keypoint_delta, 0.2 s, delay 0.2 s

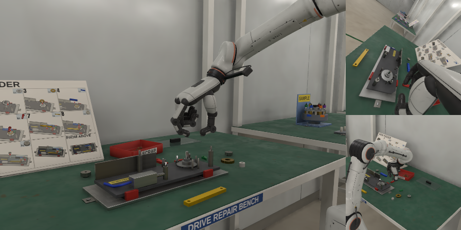R 68 168 850, -2 100 -1, -94 -2 -35, 18, tips 24 39 155, 24 95 156, 9 62 105, -14 57 94, -30 55 84. Camera 259, 0 12 99, 100 0 0

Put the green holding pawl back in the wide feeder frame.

R529521579498500500507501502t500500500i500500500m500501500r500500500l500500500
